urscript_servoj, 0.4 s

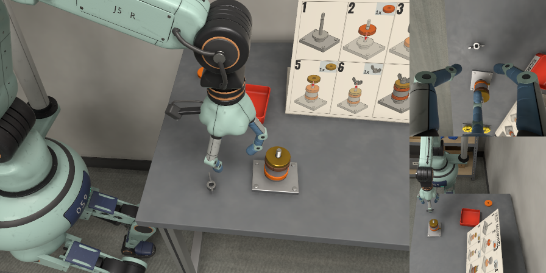R joints 1 10 93 0 66 -69, 462 -8 130, 0 0 -100, 37 93 0, 67, tips 0 -42 146, 36 21 147, -36 21 146. Torso joints 155. Base. Camera 511 -375 624, -16 62 -77, 99 14 -9
servoj([0.0169, 0.1718, 1.6204, 0.0012, 1.1565, -1.2051])
rq_move(134)
set_thumb([0.000, -0.042, 0.146])
set_index([0.036, 0.021, 0.147])
set_middle([-0.036, 0.021, 0.146])
set_torso([0.155])
set_base([0.000, 0.000, 0.0000])

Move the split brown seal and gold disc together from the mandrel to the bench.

servoj([-0.0274, 0.4188, 1.2625, -0.0064, 1.2646, -0.9922])
set_index([0.037, 0.021, 0.147])
set_middle([-0.037, 0.021, 0.146])
set_base([0.000, 0.000, -0.0001])
